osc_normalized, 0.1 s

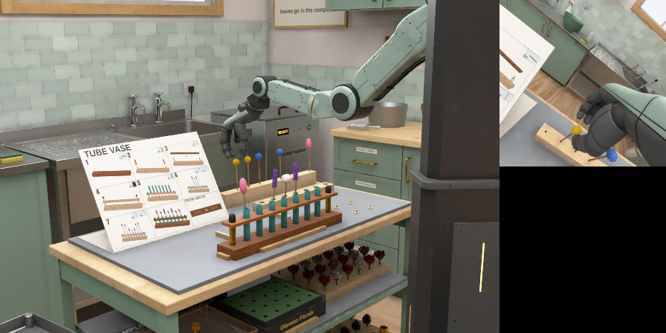R 623 533 188, 0 0 -100, 71 70 0, 32, tips 19 31 149, 31 82 150, 9 82 150, -13 48 80. Base. Camera -1382 484 592, 98 0 -22, 0 -100 -1

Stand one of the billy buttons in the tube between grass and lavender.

[0.003, -0.003, -0.039, 0.000, 0.000, 0.000, 0.59, 0.000, 0.000, 0.000, 0.000, 0.000, 0.000, 0.000, 0.000, 0.000, 0.000, 0.000, 0.000, 0.000, 0.000, 0.000]
